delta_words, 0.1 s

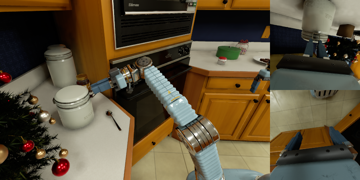R 744 410 692, 0 100 0, -100 0 0, 94. L -161 283 487, -91 29 -30, 31 0 -95, 18. Camera 1335, 0 51 86, 100 0 0

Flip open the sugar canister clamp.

R right 0 tipaway 0 L right 0 tipaway 0 open 6
